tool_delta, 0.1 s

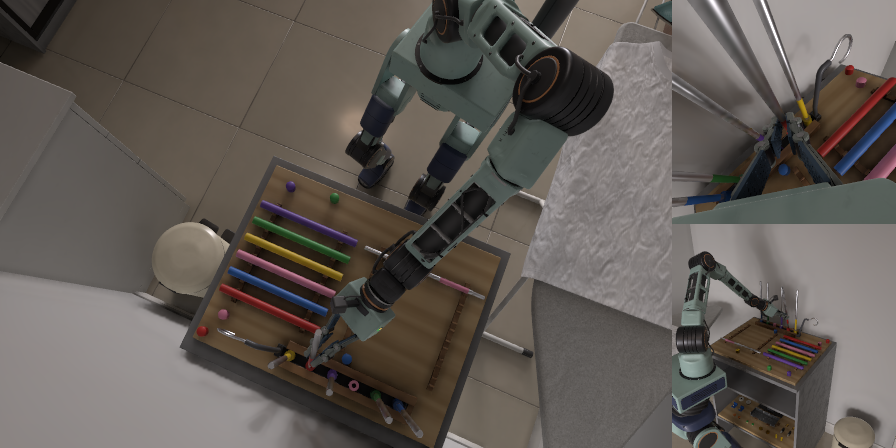R -46 948 -48, -59 58 -56, -61 14 78, 10. Base. Camera 1100, -1 97 22, 100 1 0

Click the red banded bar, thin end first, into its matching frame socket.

R497501500500500500490 B500500500
